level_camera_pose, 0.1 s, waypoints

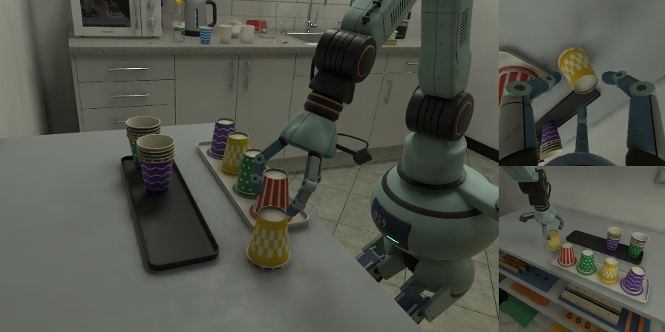R 82 341 576, -31 91 -26, -68 -41 -61, 70, tips 0 -44 147, 37 21 147, -37 22 146. Base. Camera 1306, 3 44 90, 100 -7 0
R520585394469591474432459439070t500500500i500500500m500500500 B500500500

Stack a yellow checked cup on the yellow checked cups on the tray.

R520585394469591473432459439071m500500501
